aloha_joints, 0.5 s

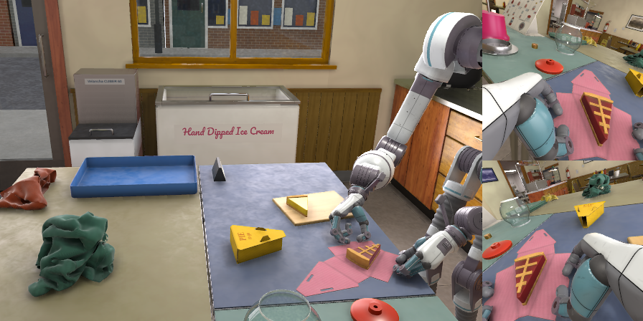R joints 25 13 -31 97 12 -44 65, 687 59 0, 19 68 -71, 96 -26 1, 11, tips 25 35 133, 26 79 136, 9 54 85. L joints 17 39 -27 106 9 -39 93, 666 210 0, 39 -60 -70, -84 -54 0, 11, tips 25 -35 133, 26 -79 136, 9 -53 85. Torso joints 540. Base. Camera 1599 901 722, -48 -80 -36, -86 50 3
[0.304, 0.683, -0.480, 1.845, 0.150, -0.677, 1.630, 0.09, 0.025, -0.035, 0.133, 0.026, -0.079, 0.136, 0.009, -0.053, 0.085, 0.434, 0.230, -0.545, 1.697, 0.205, -0.775, 1.142, 0.09, 0.025, 0.035, 0.133, 0.026, 0.079, 0.136, 0.009, 0.054, 0.085, 0.540, 0.000, 0.000, 0.000]

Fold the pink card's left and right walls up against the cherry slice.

[0.310, 0.695, -0.489, 1.859, 0.137, -0.693, 1.644, 0.00, 0.024, -0.039, 0.131, 0.027, -0.072, 0.132, 0.009, -0.055, 0.080, 0.437, 0.230, -0.545, 1.710, 0.196, -0.799, 1.142, 0.00, 0.025, 0.038, 0.132, 0.027, 0.072, 0.133, 0.009, 0.055, 0.080, 0.540, 0.000, 0.000, 0.000]
